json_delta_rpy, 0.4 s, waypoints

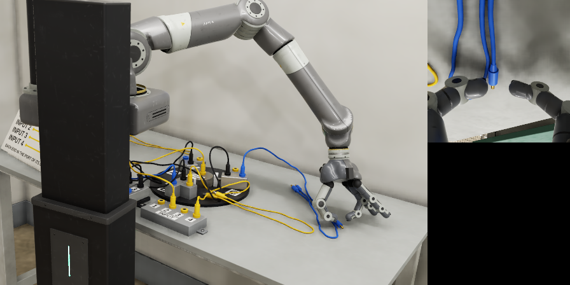R 339 -559 19, -24 -21 -95, 63 -78 2, 26, tips 0 -26 158, 30 124 157, 0 23 160, -30 125 157. Base. Camera -1023 -729 636, 88 38 -30, 41 -91 6

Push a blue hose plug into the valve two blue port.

{"arm": {"position": {"x": 21.3, "y": -15.9, "z": -10.8}, "rotation": {"roll": 0.0, "pitch": -0.3, "yaw": 8.8}, "thumb": {"thumb_x": 0.0, "thumb_y": -0.2, "thumb_z": -0.1}, "index": {"index_x": 0.0, "index_y": 0.2, "index_z": 0.6}, "middle": {"middle_x": 0.0, "middle_y": 0.2, "middle_z": -0.1}, "ring": {"ring_x": 0.0, "ring_y": 0.2, "ring_z": 0.0}}}
